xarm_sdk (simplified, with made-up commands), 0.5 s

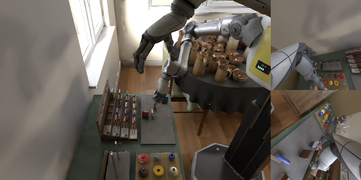R 454 -398 106, 34 -36 -87, 50 85 -16, 31, tips 13 18 134, 16 83 135, 7 47 80, -11 43 71. L 648 -89 599, 0 0 -100, -100 0 0, 104, tips 9 10 133, 25 -112 135, 6 -113 135, -11 -113 131. Base. Camera 898 335 888, -30 -71 -64, -91 41 -3
right.set_servo_cartesian([454.2, -397.8, 105.8, -169.7, 28.1, 154.2])
right.set_gripper_position(252)
right.move_thumb(13.3, 18.3, 134.0)
right.move_index(16.3, 83.0, 135.4)
right.move_middle(6.7, 47.4, 80.0)
right.move_ring(-10.6, 43.4, 70.9)
left.set_servo_cartesian([647.9, -88.8, 598.6, 179.9, 0.1, -90.0])
left.set_gripper_position(850)
left.move_thumb(8.8, 9.9, 133.1)
left.move_index(24.9, -112.5, 134.8)
left.move_middle(6.5, -112.6, 135.3)
left.move_ring(-11.4, -113.3, 131.3)
base.move(0.0, 0.0, 0.0)

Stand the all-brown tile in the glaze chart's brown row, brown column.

right.set_servo_cartesian([453.8, -397.5, 96.5, -169.7, 28.2, 155.3])
right.set_gripper_position(253)
right.move_thumb(13.7, 18.1, 134.1)
right.move_index(16.2, 83.1, 135.4)
right.move_middle(6.5, 47.7, 79.3)
left.set_servo_cartesian([647.8, -88.6, 598.6, 179.8, 0.1, -90.0])
base.move(0.1, -0.1, 0.0)
